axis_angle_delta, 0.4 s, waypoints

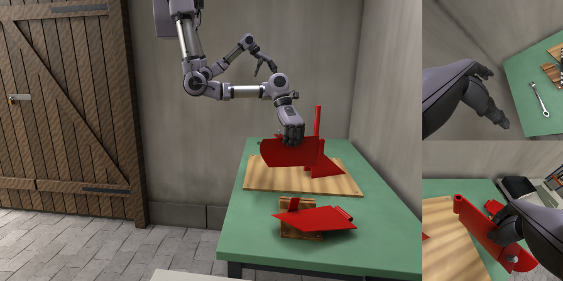R 440 -419 196, 0 12 -99, 33 -94 -11, 0, tips 15 44 123, 22 59 125, 5 55 125, -11 52 121, -29 52 109. L 474 290 395, 0 0 -100, -100 0 0, 96, tips 15 12 123, 26 -105 124, 5 -106 125, -16 -106 122, -40 -102 103. Base. Camera 124 -1420 516, 1 96 -29, 100 -2 -3

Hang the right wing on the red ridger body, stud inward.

right position: 0.0 10.3 0.2; rotation: -0.10 -0.02 0.99 14.0; thumb: 0.4 3.0 -1.6; index: -0.1 -1.8 -0.8; middle: 0.0 -1.3 -0.8; ring: 0.0 -0.3 -0.1; little: -0.1 0.0 0.0
left position: 0.1 0.0 0.0; rotation: -0.78 -0.62 -0.12 0.1
base: 0.0 0.0 0.0
